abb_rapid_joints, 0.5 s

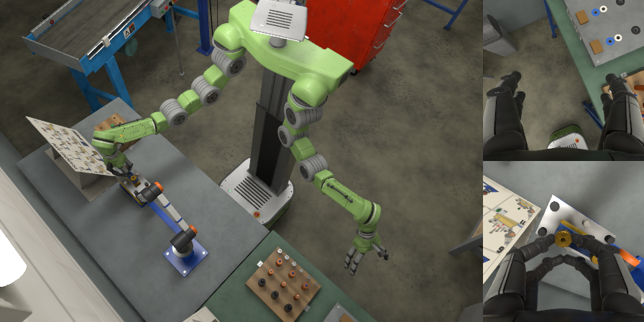R joints 11 47 18 41 130 134 -2, 666 -307 189, 0 0 -100, -52 85 0, 21, tips 18 -18 146, 18 18 147, -18 6 142, -18 -6 142. L joints 70 -6 73 56 37 -113 121, 269 719 261, 17 47 -87, 91 -42 -5, 126, tips 18 74 147, 18 -74 147, -18 -74 147, -18 74 147. Torso joints 760. Base. Camera 845 541 1505, -39 -32 -86, -68 73 4
T_ROB_R: MoveAbsJ [10.8,46.7,18.4,40.9,130.5,134.2,-1.9], vmax, fine, tool0;
T_ROB_R: g_MoveTo 20.7;
T_ROB_R: Set_thumb [18.0,-18.4,146.1];
T_ROB_R: Set_index [18.4,18.3,146.6];
T_ROB_R: Set_middle [-18.4,6.2,141.5];
T_ROB_R: Set_ring [-18.4,-6.1,141.6];
T_ROB_L: MoveAbsJ [70.3,-6.2,73.0,55.6,37.1,-112.9,121.4], vmax, fine, tool0;
T_ROB_L: g_MoveTo 126.1;
T_ROB_L: Set_thumb [18.4,74.0,146.6];
T_ROB_L: Set_index [18.4,-74.0,146.6];
T_ROB_L: Set_middle [-18.4,-74.0,146.6];
T_ROB_L: Set_ring [-18.4,74.0,146.6];
Set_torso [760.4];
Set_base [0.0,0.0,0.0];

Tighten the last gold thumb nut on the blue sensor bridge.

T_ROB_R: MoveAbsJ [12.6,50.9,9.5,46.3,129.4,135.7,58.7], vmax, fine, tool0;
T_ROB_R: g_MoveTo 5.7;
T_ROB_R: Set_thumb [18.3,-4.3,141.1];
T_ROB_R: Set_index [18.4,-2.2,138.2];
T_ROB_R: Set_middle [-18.4,0.9,139.3];
T_ROB_R: Set_ring [-18.4,-0.9,139.3];
T_ROB_L: Set_index [18.4,-74.1,146.5];
T_ROB_L: Set_middle [-18.4,-74.1,146.5];
Set_base [0.0,0.1,0.0];
